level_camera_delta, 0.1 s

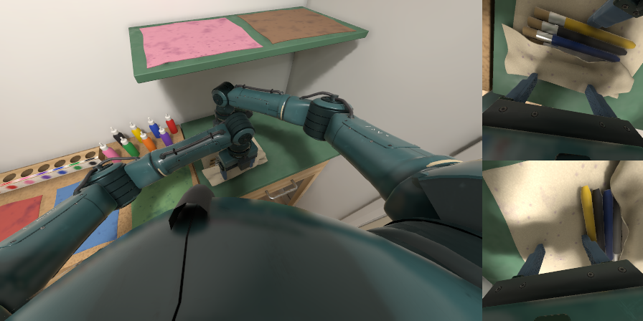R -60 493 451, -4 100 -4, 39 -2 -92, 72. L -12 478 305, -4 100 8, 87 -1 50, 93. Base. Head -13 54. Camera 1308, 0 81 59, 100 0 0

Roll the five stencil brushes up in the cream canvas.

R502502496500500500506 L500500500 B500500500
